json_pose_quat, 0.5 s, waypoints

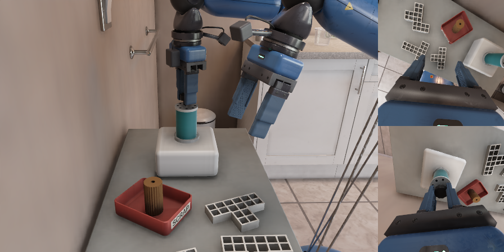R 541 126 184, 0 0 -100, -67 74 0, 28. L 385 299 213, 31 19 -93, 53 -85 0, 76. Base. Camera 354 809 428, 23 -88 -41, -97 -26 1
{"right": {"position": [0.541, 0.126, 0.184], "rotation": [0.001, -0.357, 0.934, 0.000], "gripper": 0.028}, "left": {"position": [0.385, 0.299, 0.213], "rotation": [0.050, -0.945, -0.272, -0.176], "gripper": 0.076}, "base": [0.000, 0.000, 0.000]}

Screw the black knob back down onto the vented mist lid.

{"right": {"position": [0.542, 0.126, 0.184], "rotation": [0.000, 0.182, 0.983, -0.001], "gripper": 0.000}}
